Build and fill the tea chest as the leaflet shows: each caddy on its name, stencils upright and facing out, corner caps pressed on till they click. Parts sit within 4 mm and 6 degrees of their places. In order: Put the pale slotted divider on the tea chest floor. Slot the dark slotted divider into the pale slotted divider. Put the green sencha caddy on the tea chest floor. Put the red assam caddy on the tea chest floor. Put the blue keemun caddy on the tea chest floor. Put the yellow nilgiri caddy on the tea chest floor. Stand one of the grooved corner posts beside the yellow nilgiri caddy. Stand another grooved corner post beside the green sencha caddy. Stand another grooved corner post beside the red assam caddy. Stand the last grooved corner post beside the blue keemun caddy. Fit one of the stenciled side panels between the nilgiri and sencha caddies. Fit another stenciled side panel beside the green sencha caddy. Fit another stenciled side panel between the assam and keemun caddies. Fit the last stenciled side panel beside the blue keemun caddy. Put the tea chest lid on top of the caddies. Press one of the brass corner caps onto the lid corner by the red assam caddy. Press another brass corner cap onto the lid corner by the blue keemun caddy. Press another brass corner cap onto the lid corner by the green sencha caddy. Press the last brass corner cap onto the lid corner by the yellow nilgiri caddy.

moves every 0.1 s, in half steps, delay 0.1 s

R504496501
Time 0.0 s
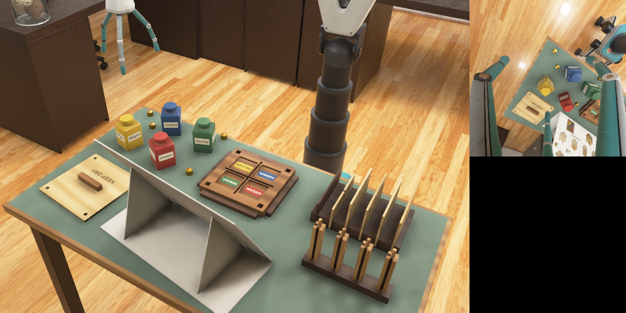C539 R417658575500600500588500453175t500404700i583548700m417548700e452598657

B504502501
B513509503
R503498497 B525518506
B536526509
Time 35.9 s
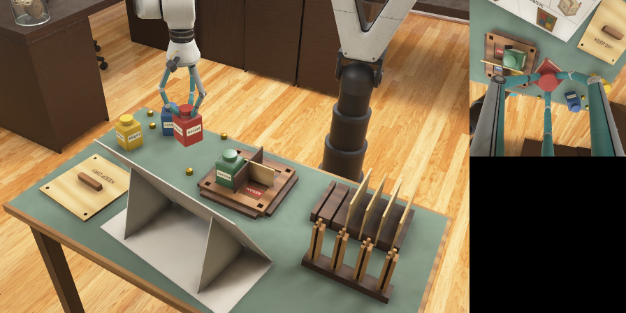C539 R470664509500600499426500568036t500476698i522513699m479512699e453593598

R635460431502464501500
R638470427501464498500
R637482429501466498500
R632502434500472500500e511518370
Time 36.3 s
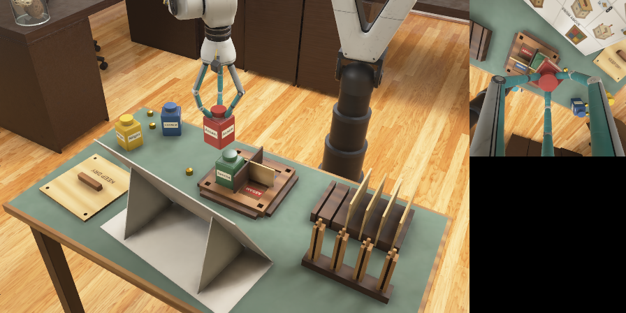C539 R492659497500600500414500551036t500476698i522513699m479512699e451596577

R617526440500478500500e517522384
R590552455500484500500e518528416
R563572470e514534450
R535572485
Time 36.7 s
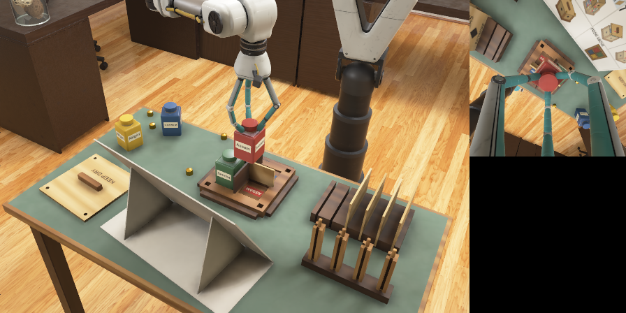C539 R511664487499600501408499540036t500476698i522513699m479512699e454600555

R516560496498498499500
R506536500i481488494
hold
hold
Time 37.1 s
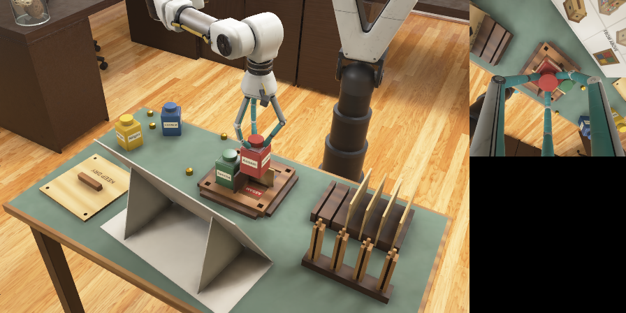C539 R513674486500600500408500539036t500476698i522512699m479512699e455604552

hold
hold
R504520501
R504544501501500502500
R504570501
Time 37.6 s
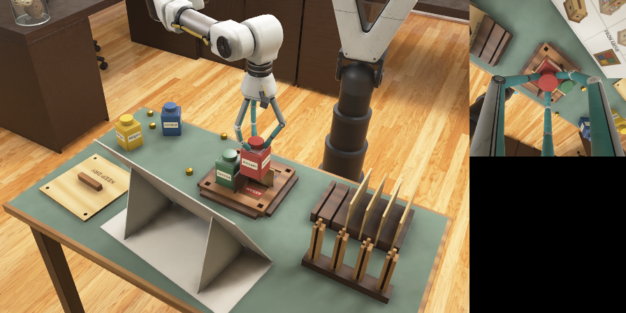C539 R513676486500600500408500539036t500476698i522512699m479512699e455605552

R502580501
R502572501
R504556501
R504538501
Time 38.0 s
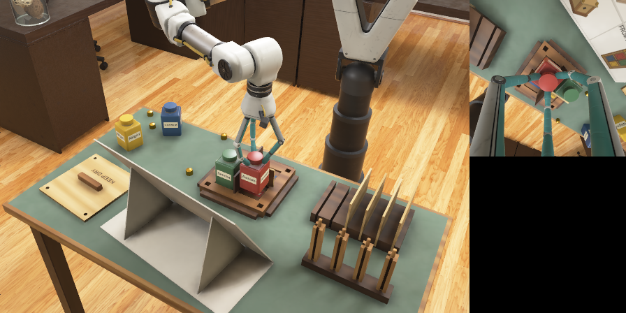C539 R513688486499600501408499539036t500476698i522512699m479512699e456610552

R504526501
R502514501
hold
hold
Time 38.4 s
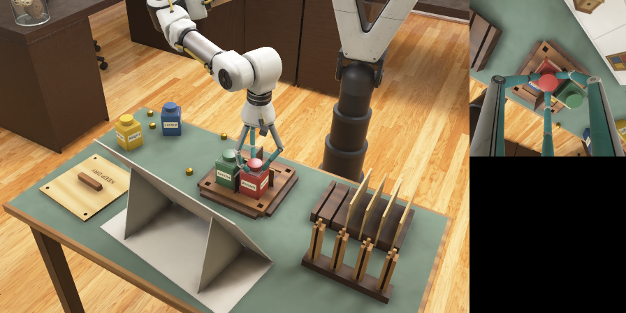C539 R513693486499600501408499539036t500476698i522512699m479512699e457612552

hold
R504500501t500506498i490494497m510495497
Rt500499500i500500501m500500501
Ri501500500m499500500
Rt500499500i501501500m499501500
Rt500498500i501501499m499501499
Rt500498500i501501500m498501500
hold
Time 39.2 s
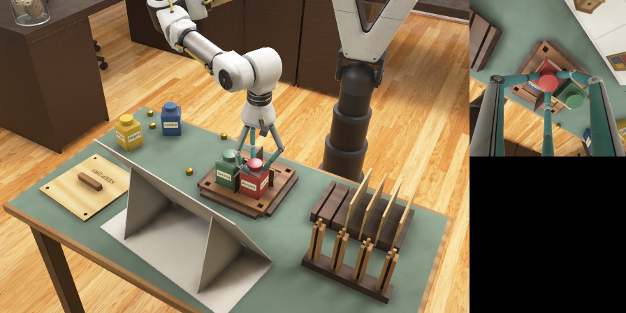C539 R513693486499600501408499539042t500473698i525514699m477514699e457613552

Rm498501500
R502486501t500494501i505503500m494503500
R502466501t500492501i506504500m493504500
R496448507t500493501
R488440521
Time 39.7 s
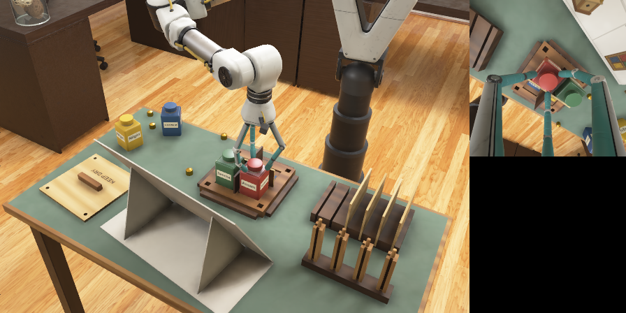C539 R513691486499600501408499539056t500466699i530517699m470517699e456612552

R466444544
R443454573t500499500
R422468598
R411480614
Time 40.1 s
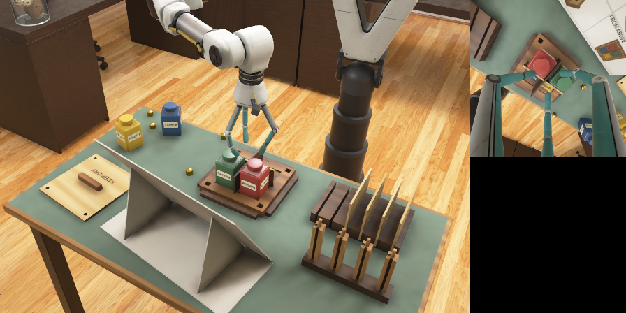C539 R507682494499600500408499539059t500464699i531518699m469518699e454607560

R405490620
R404496622
R402498622
R404498622
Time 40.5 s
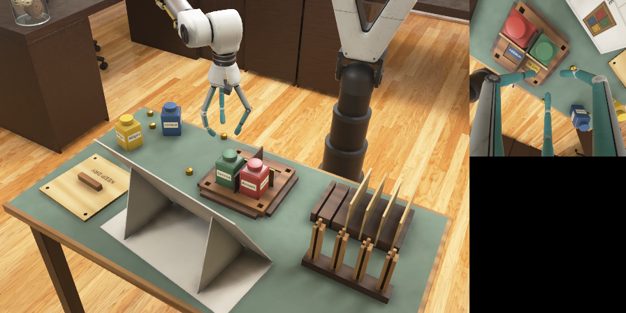C539 R490681513499600500408499539059t500464699i531518699m469518699e452599588

R403498620500500500500
R405498620e561436649
R403498620e569442636
R405498620
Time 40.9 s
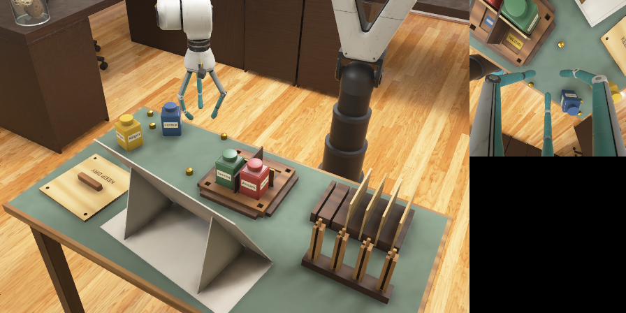C539 R473681534499600500408499538059t500464699i531518699m469518699e459588616

R405502620500500500500
R405508620
R411518612
R425528595500500500500e542480548
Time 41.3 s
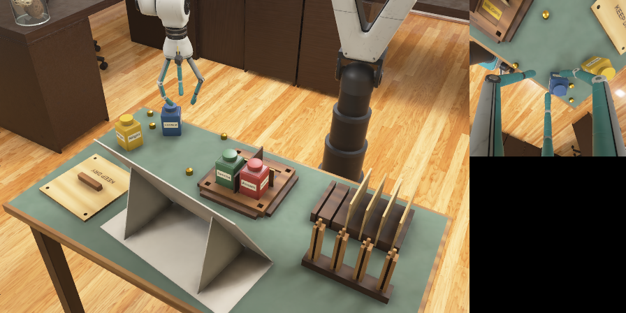C539 R457682553500600500408500538059t500464699i531518699m469518699e471579634

R447538568
R470544539
R487538517
hold
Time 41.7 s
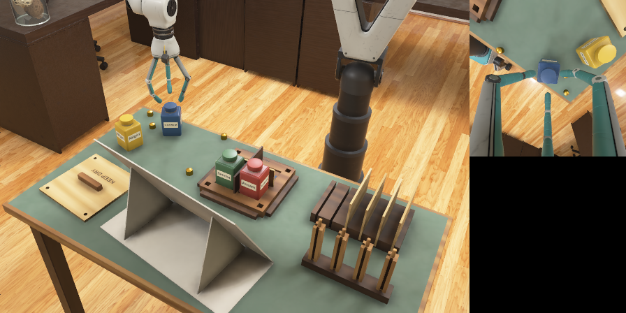C539 R448689565500600500408500538059t500464699i531518699m469518699e476577640

R500508500
hold
hold
hold
R507514498
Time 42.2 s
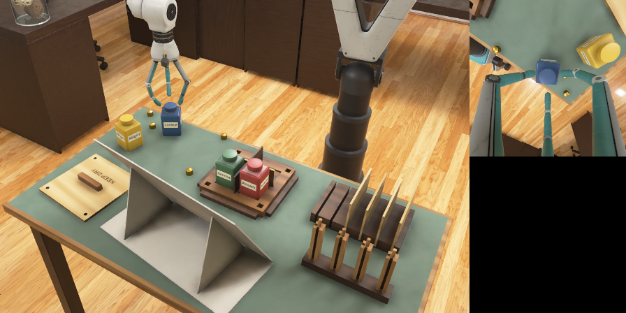C539 R447691565500600500408500538059t500464699i531518699m469518699e476577639

R509528496t500503500i498499500m502499500
R507538496t500508500i493496500m507496500
R505534497t500512500i490494500m510494500
R504522499t500511500i490494500m510494500
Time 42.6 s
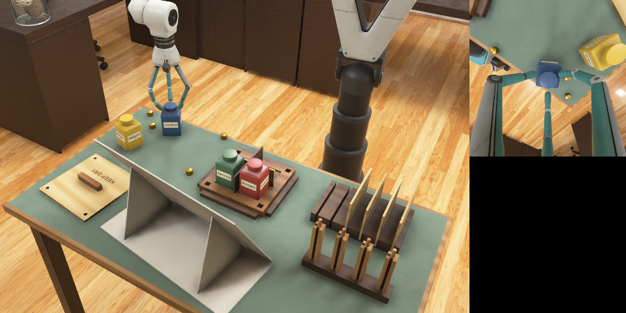C539 R448695564500600500408500538049t500469699i527516699m473516699e474578638

Rt500503499i497498499m503498499
Rt500505498i492495497m507496498
Rt500510496i486491495m513493495
Rm512493496
Rt500511497i485491496m514492496
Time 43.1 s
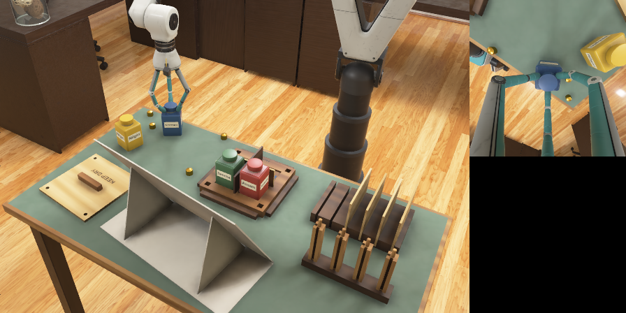C539 R448698564500600500408500538036t500476698i522513698m479512698e473578637

Rt500512497i483489495m515491495
Rt500513497i482489494m516490495
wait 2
R506478495
R513456489
R539434467500506500500e508498509
R570424445500510500500e500504500
R597426424500516500500e485512481
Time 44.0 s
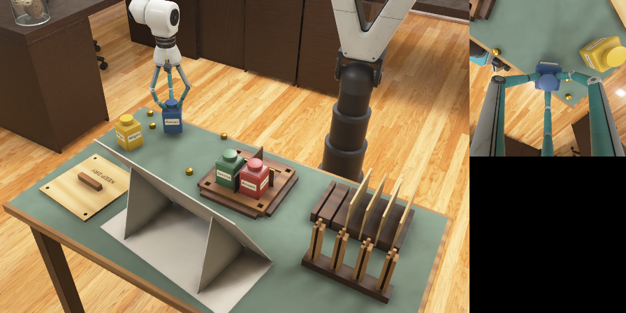C539 R450693563500600500408500539036t500476698i522513699m479512698e474577638

R612432409500520500500e469518464
R620442403500526500500e455528445
R623446400501528498500e444536426
R624450401501530498500e438544411
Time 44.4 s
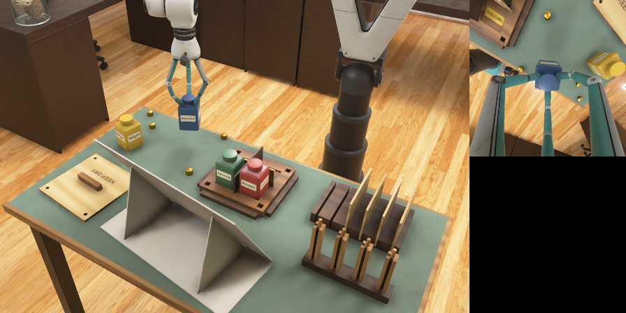C539 R467681549499600500413500549036t500476698i522513699m479512698e470580633

R625450399501532498500
R625452399500534500500i483488494m517490494
R625454399500534500500
R625456399500532500500
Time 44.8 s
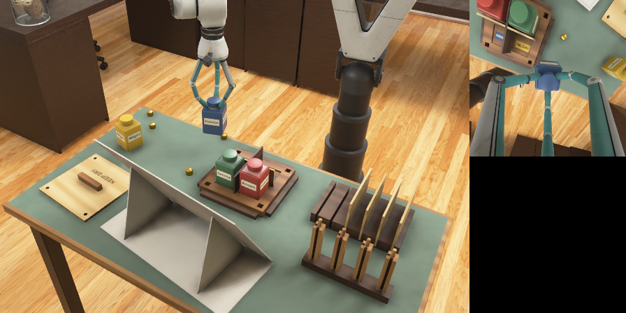C539 R487673532500600500423500564036t500476698i522513699m479512698e459588614

R627460399500530500500
R626468401500528500500e480546303
R623480405500524500500e498540306
R604502420500518500500e511534341
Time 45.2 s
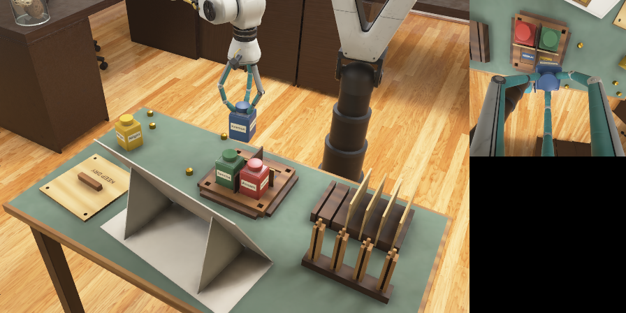C539 R508667515500600500435500576036t500476698i522513699m480512698e451598581

R582522440498512499500e518530387
R550538464498508499500e512526445
R525542486
R509532496
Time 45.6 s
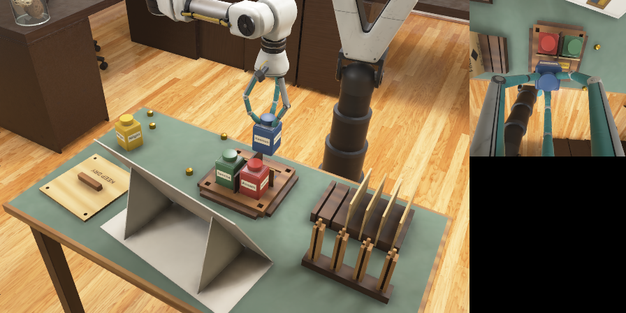C539 R523670503499600500442499582036t500476698i522513699m480512698e454604557

hold
hold
hold
hold
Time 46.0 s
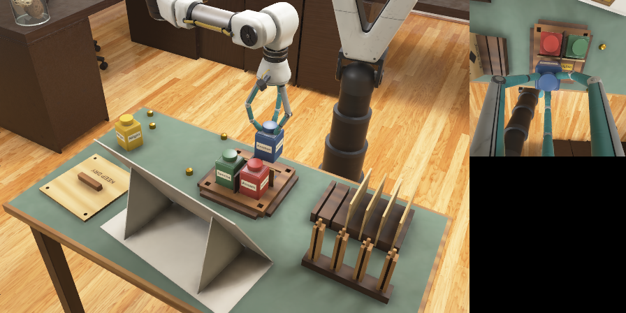C539 R523674503500600500443500582036t500476698i522513699m480512698e454606556

hold
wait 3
R503520503499502502500
R503544503499506502500
R503570503
